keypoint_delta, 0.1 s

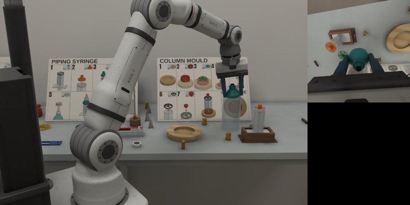R 297 358 1242, 14 98 12, -99 13 5, 51. Base. Camera 1405, 0 30 95, 100 1 0

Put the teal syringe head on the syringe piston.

R552502509478509491487499473 B500500500
